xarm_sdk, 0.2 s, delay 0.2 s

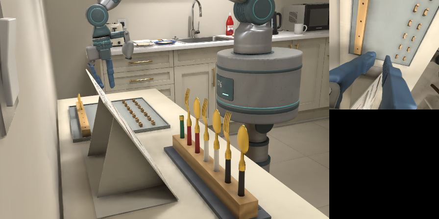R 627 -7 176, -9 1 -100, -100 2 9, 22. Base. Camera 787 1184 444, -28 -91 -30, -95 31 -4
arm.set_servo_cartesian([626.8, -7.0, 176.3, 174.9, 0.2, -91.1])
arm.set_gripper_position(209)
base.move(0.0, 0.0, 0.0)

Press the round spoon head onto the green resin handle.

arm.set_servo_cartesian([671.0, -95.8, 158.8, 177.2, 0.5, -89.7])
base.move(0.0, 0.1, 0.0)
